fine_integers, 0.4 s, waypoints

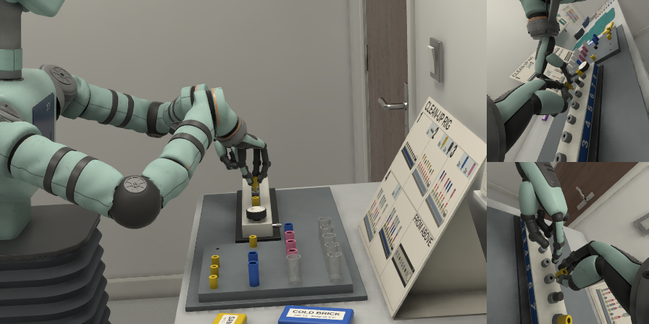R 539 -27 105, 5 4 -100, 77 64 7, 6, tips 12 28 104, 21 46 106, 5 46 105. L 499 43 95, 17 -20 -97, -62 74 -26, 0, tips 28 -65 80, 24 -92 102, 5 -34 53. Base. Camera 549 -1659 576, -2 97 -26, 100 0 -7
53906,-2688,10451,13175,28173,926,596,1222,2756,10426,2071,4591,10597,537,4633,10489,49863,4270,9504,-10267,28479,-3757,0,2774,-6544,7964,2413,-9225,10202,454,-3357,5348,0,0,0

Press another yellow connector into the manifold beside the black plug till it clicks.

53906,-2688,9651,13438,28665,1372,0,1522,3956,10126,1859,3829,10320,499,4143,10233,49834,4225,9557,-10333,28459,-3715,0,2778,-6637,7930,2394,-9256,10236,454,-3413,5318,-3,0,0
